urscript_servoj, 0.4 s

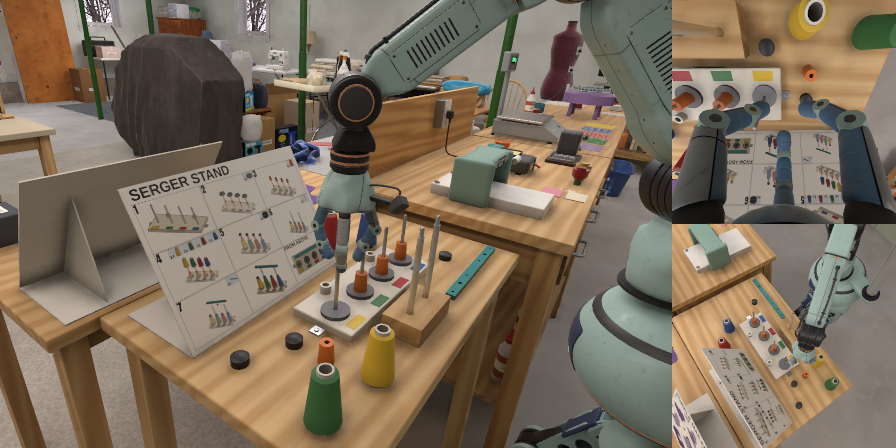R joints -37 27 97 -6 50 -22, 400 313 174, 0 1 -100, 45 89 1, 37, tips 0 -27 147, 23 14 146, -23 13 146. Torso joints 279. Camera 38 811 505, 55 -73 -41, -78 -62 5
servoj([-0.6529, 0.4732, 1.6873, -0.1010, 0.8719, -0.3922])
rq_move(188)
set_thumb([0.000, -0.027, 0.147])
set_index([0.023, 0.014, 0.146])
set_middle([-0.023, 0.013, 0.146])
set_torso([0.279])

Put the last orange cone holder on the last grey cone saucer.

servoj([-0.7406, 0.6321, 1.6406, -0.1243, 0.7667, -0.2799])
